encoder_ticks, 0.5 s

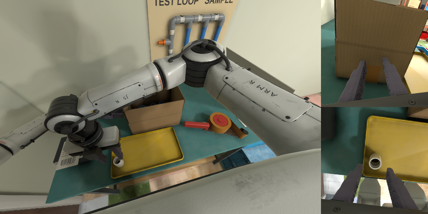R joints 93 -11 -99 91 -84 79 102, 300 132 903, -5 0 -100, -2 -100 0, 51. L joints 56 38 -76 55 -27 73 -88, 520 101 887, -7 -97 -24, -95 -1 32, 35. Torso joints 374. Base. Head -14 50. Camera 145 -18 1338, 62 -16 -77, -24 -97 0
3108,1923,919,3079,1092,2952,3208,51,2690,2478,1186,2675,1745,2883,1041,35,374,0,0,2048,1889,2618

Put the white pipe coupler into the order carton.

3049,1914,853,3059,1039,2899,3199,51,2690,2478,1186,2674,1745,2883,1041,35,374,0,0,2048,1888,2618
